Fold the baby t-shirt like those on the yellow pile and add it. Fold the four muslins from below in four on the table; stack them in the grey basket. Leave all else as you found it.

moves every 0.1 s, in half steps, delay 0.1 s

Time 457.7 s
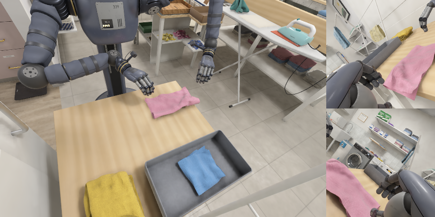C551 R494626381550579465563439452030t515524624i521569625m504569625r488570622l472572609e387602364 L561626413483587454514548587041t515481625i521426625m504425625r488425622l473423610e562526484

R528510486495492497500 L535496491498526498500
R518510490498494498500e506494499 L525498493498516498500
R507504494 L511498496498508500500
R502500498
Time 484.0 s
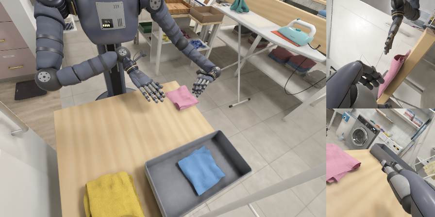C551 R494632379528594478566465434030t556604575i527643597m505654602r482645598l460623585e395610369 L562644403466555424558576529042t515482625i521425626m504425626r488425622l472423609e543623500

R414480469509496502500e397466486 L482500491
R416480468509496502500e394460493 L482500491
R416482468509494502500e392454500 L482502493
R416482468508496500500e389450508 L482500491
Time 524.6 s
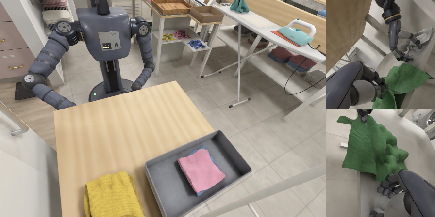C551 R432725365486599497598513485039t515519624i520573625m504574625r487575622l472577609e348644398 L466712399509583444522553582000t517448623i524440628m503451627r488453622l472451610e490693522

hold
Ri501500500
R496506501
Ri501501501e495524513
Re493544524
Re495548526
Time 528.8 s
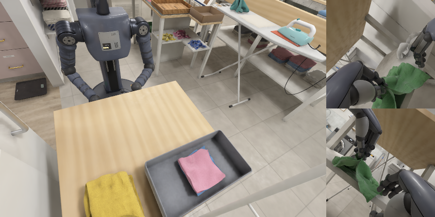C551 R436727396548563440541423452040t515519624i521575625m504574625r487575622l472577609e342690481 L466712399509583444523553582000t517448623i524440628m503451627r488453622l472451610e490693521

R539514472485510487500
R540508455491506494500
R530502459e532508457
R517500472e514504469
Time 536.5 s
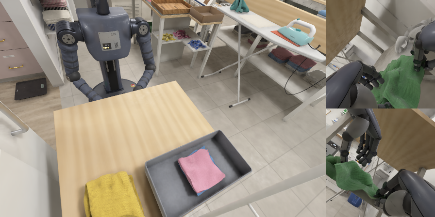C551 R445730390549550429529414459000t515546624i521553626m503546625r487547622l472549610e352693471 L470717395510584447523550584041t515481624i521425626m504425625r487425621l473423609e493693518

L503494505498500500500
L505484513496498503500
R498498500 L505476525495498503500
R496496499 L508472537493498506500
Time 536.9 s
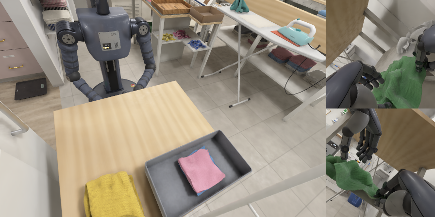C551 R445730390549550429529414459000t515546624i521553626m503546625r487547622l472549610e352693471 L471715397509583446522552583041t515481624i521425626m504426625r487425621l473423609e493693520

R493494495502498502500 L508480547489496508500
R488492492505496503500 L505492552487494509500
R482490491507494505500 L501504557484490510500
R477488488507490507500 L500512559482488512500
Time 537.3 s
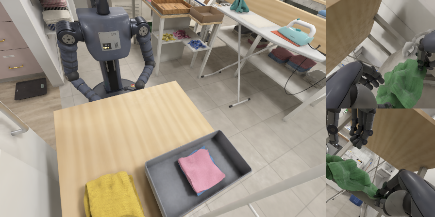C551 R443728388549553431531415457000t515546624i521553626m503546625r487547622l472549610e350693471 L472711407507579439516559579041t515481624i521425626m504426625r487425621l473423609e491693532

R475488487507490507500 L495518556482488512500
R475490487509490506500 L491522545482488512500
R477492486509492506500 L489532535482488510500
R477494486507492507500 L488544529480490510500
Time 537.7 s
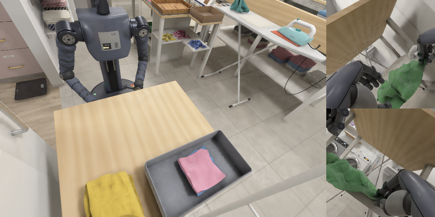C551 R438726386551560438538420454000t515546624i521553626m503546625r487547622l472549610e343691470 L470715418506570429503571571041t515481624i521425626m504426625r487425621l473423609e475691547

R482496490505494505500 L490548522482492510500
R486498493505496503500 L493540516487494507500
R493500495505496503500 L495526507493496504500
L498510502
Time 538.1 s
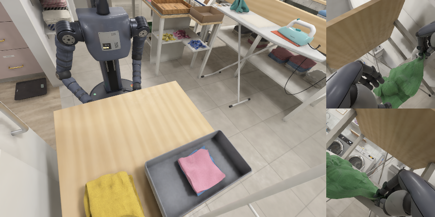C551 R434726384552564443543423453000t515546624i521553626m503546625r487547622l472549610e338689468 L468724422506562422495578562041t515481624i521425626m504426625r487425621l473423609e460689550

hold
R500498500
hold
hold
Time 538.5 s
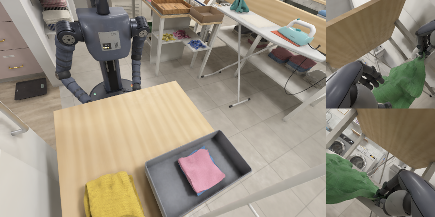C551 R434726384552565444544424453000t515546624i521553626m503546625r487547622l472549610e338689468 L468725422506562422495579562041t515481624i521425626m504426625r487425621l473423609e459689550

hold
hold
L500500500
hold
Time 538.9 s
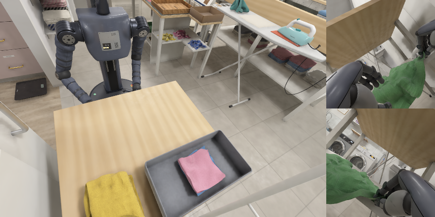C551 R434726384552565444544424453000t515546624i521553626m503546625r487547622l472549610e338689468 L468725422506562422495579562041t515481624i521425626m504426625r487425621l473423609e459689550

hold
hold
hold
hold
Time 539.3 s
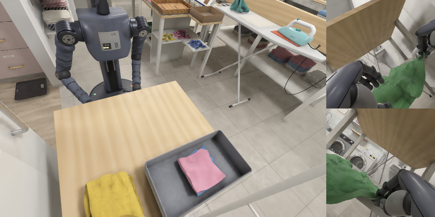C551 R434726384552565444544424453000t515546624i521553626m503546625r487547622l472549610e338689468 L468725422506562422495579562041t515481624i521425626m504426625r487425621l473423609e459689550

hold
hold
hold
hold
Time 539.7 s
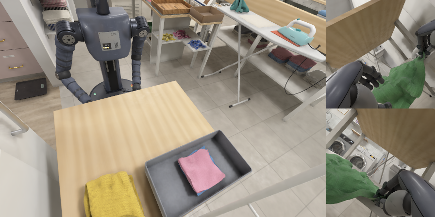C551 R434726384552565444544424453000t515546624i521553626m503546625r487547622l472549610e338689468 L468725422506562422495579562041t515481624i521425626m504426625r487425621l473423609e459689550

R503490504503500504500 L504498507503500505500
R503478505508498509500 L509498514508500511500
R506464511513496512500t506537477 L513496522513498516500
R505456515515496515500 L516492527519498521500
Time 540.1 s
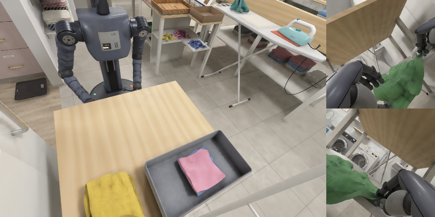C551 R434723385549569447547427450000t515546624i521553626m503546625r487547622l472549610e340690472 L470724424503565424491576565041t515481624i521425626m504426625r487425621l473423609e461689551

R504454520518496517500 L518492529519498525500
R502458522518496519500 L519490525519498525500
R502462522518496519500e564500532 L519490523519500523500
R501462524518496519500i497474487e533500510 L519490521519504523500
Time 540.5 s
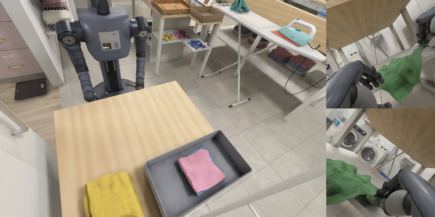C551 R435714389541580458557441443000t515547623i522554626m502547625r487547622l472549610e361693491 L473723430491575434478563574041t515481624i521425626m504426625r487425621l473423609e469687557

R504460528518496517500e520502498 L518490519519504523500
R506460529518494517500e512504489 L520488518519502525500
R506460529516494517500e504506479 L520486518519502525500e582480503
R504462528516496517500e497506468 L518486517519504523500e588478500
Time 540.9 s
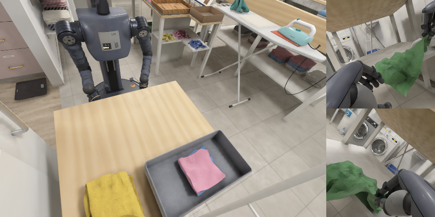C551 R435707395533589468565454439000t515547623i522554627m502547625r487547622l472549610e367693492 L476721434478580444470549582041t515481624i521425626m504426625r487425621l473423609e484684560

R504462528518496517500e497508458 L517486515519504523500e583476495
R504460528516496517500e497510447 L517484515517504525500e580472494
R504458528516496517500e498508439 L517482515515506525500e582466491
R503458526516496517500e502506432 L517482513513508526500
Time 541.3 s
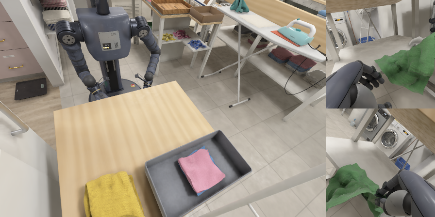C551 R435697402520596481572472436000t515547623i522554627m502547625r487547622l472549610e366694484 L479717439460581457465530589041t515481624i521425626m504426625r487425621l473423609e502679560

R503458524516496517500e507504425 L515480511514508528500
R503460524513496516500e509502423 L515480511513506526500
R502468520511496512500e509500435 L512484510510506520500
R501478514508498509500e508498451 L507488507507504515500
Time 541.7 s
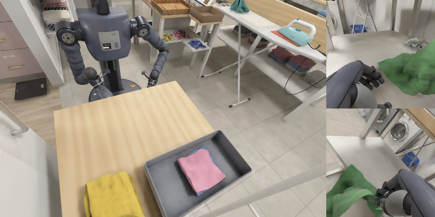C551 R436689408509599491576487436000t515548623i522554627m502547625r487547622l472549610e367695469 L482713442443576467466514593041t515481624i521425626m504426625r487425621l473423609e519670557

R499490506505498505500 L504494501
hold
L500500500
hold
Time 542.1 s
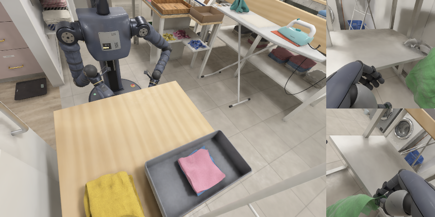C551 R435687409506600494577491437000t515548623i522554627m502547625r487547622l472549610e368695462 L482712442439573470466510594041t515481624i521425626m504426625r487425621l473423609e525666556

hold
R500496500 L500498500
R500490500e502490500 L500490500e500490500
R500480500e500478500 L500480500e500478500
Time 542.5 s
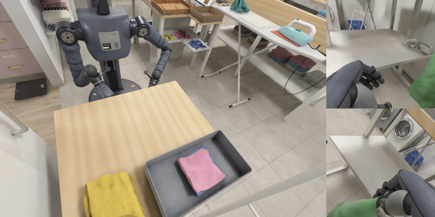C551 R435686409507600494577491437000t515548623i522554627m502547625r487547622l472549610e368695462 L482712442439573470466511594041t515481624i521425626m504426625r487425621l473423609e525665556

R500470500e498466502 L500468500e500468500
R500460500e502460500 L500460500e500462500
R500450500e505458495 L498450500e500458500
R500448500e506458491 L498448500e502456500
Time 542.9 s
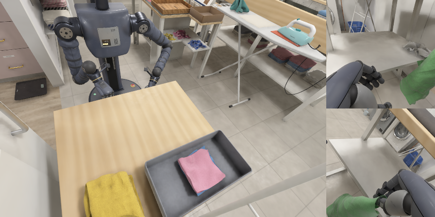C551 R436679409507600494577491437000t515548623i522554627m502547625r487547622l472549610e369689462 L483704442439573470466511594041t515481624i521425626m504426625r487425621l473423609e525659556

R500454500e503458495 L500454500e502458500
R500460502e500458500 L502460500e500460500
R500460500e500458500 L500460500e500460500
R500458500e502458498 L500458500e500460500
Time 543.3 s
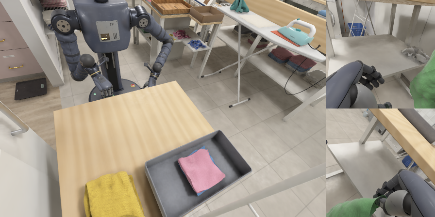C551 R436669409507600494577491437000t515548623i522554627m502547625r487547622l472549610e369680461 L482694442439573470466511594041t515481624i521425626m504426625r487425621l473423609e525650556

R500460500e500460500 L500460500e500460500
R500462500e498460502 L500462500e500460500
R500460500e500458500 L500460500e500460500
R500458500e502458500 L500458500e500460500
